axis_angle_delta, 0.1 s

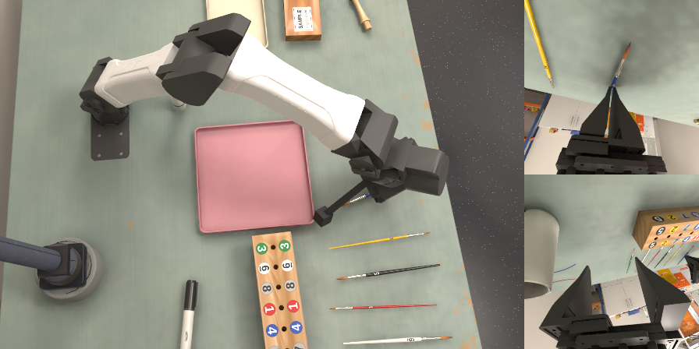R 343 -336 112, 36 27 -89, -27 95 18, 75. L 538 99 16, 46 17 -87, -32 95 2, 4. Camera 297 -194 937, 4 34 -94, 100 -9 0

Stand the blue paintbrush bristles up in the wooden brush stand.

left position: -0.1 -0.1 0.1; rotation: -0.99 0.06 -0.11 0.6; gripper: 0.0
